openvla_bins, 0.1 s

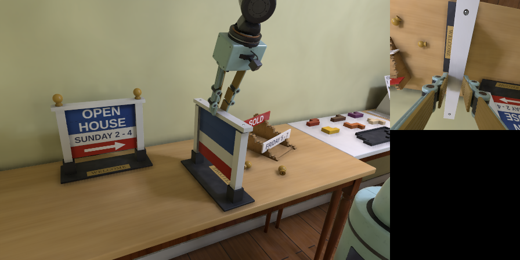R 83 -79 872, -21 72 66, -89 14 -43, 33. Base. Camera 566, 4 -92 -40

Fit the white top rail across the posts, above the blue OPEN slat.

128 128 128 128 128 128 0 128 128 128
